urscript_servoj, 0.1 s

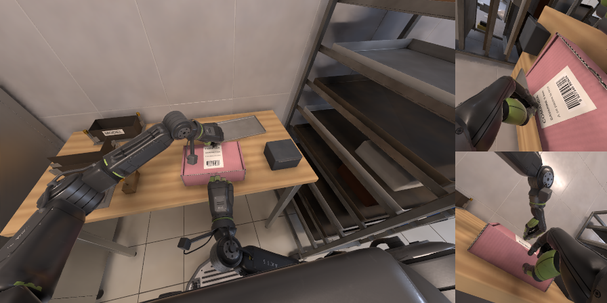R joints -1 14 -64 124 -75 -73 68, 372 -20 72, 76 -4 -64, 64 -5 76, 8, tips 15 30 125, 16 63 125, 6 44 74, -10 40 66, -22 39 59. L joints 63 20 -66 92 57 -60 -29, 542 -38 98, 44 4 -90, -9 100 0, 0, tips 13 -45 122, 22 -49 125, 4 -50 125, -13 -51 122, -27 -53 109. Torso joints 449. Base. Head -11 49. Camera 98 -15 555, 65 -12 -75, -19 -98 0
servoj([-0.0242, 0.2458, -1.1204, 2.1610, -1.3056, -1.2727, 1.1901]) # right
rq_move(233) # right
set_thumb([0.015, 0.030, 0.125]) # right
set_index([0.016, 0.063, 0.125]) # right
set_middle([0.006, 0.044, 0.074]) # right
set_ring([-0.010, 0.040, 0.066]) # right
set_little([-0.022, 0.039, 0.059]) # right
servoj([1.1053, 0.3432, -1.1501, 1.6051, 0.9963, -1.0485, -0.5027]) # left
rq_move(255) # left
set_thumb([0.013, -0.045, 0.122]) # left
set_index([0.022, -0.049, 0.125]) # left
set_middle([0.004, -0.050, 0.125]) # left
set_ring([-0.013, -0.051, 0.122]) # left
set_little([-0.027, -0.053, 0.109]) # left
set_torso([0.449])
set_base([0.000, 0.000, 0.0000])
set_head([-0.1890, 0.8495])

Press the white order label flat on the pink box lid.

servoj([-0.0095, 0.2734, -1.1162, 2.0716, -1.3464, -1.2327, 1.3157]) # right
set_index([0.015, 0.063, 0.125]) # right
set_little([-0.022, 0.040, 0.059]) # right
servoj([1.0921, 0.3457, -1.1559, 1.6009, 0.9882, -1.0372, -0.5072]) # left
rq_move(254) # left
set_thumb([0.014, -0.042, 0.122]) # left
set_index([0.022, -0.050, 0.125]) # left
set_middle([0.003, -0.050, 0.125]) # left
set_head([-0.1870, 0.8481])
